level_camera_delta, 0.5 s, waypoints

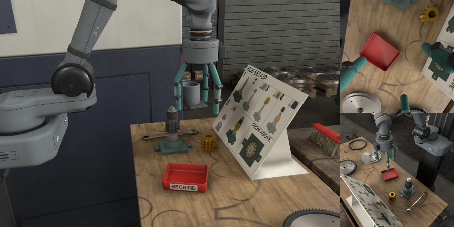R 81 315 870, 0 100 0, 33 0 94, 112. Base. Camera 538, -1 36 93, 100 2 0

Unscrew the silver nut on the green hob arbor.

R457491581500613501445
